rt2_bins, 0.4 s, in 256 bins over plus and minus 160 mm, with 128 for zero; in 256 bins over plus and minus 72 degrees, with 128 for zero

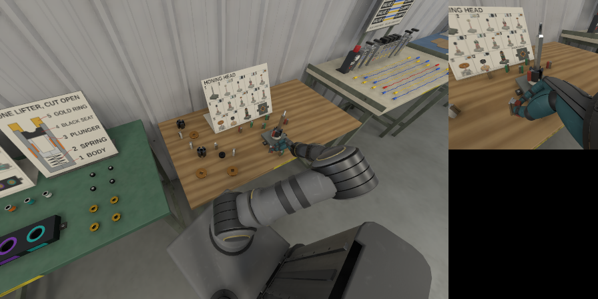R 164 -421 89, 59 36 -72, 40 -91 -13, 0, tips 13 32 105, 13 50 105, 6 37 54. Base. Camera -10 105 732, 42 -43 -79, -72 -70 0

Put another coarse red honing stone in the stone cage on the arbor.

0 136 62 151 130 127 79 255 128 128 128 128 128 128 128 128 128 128 128 128
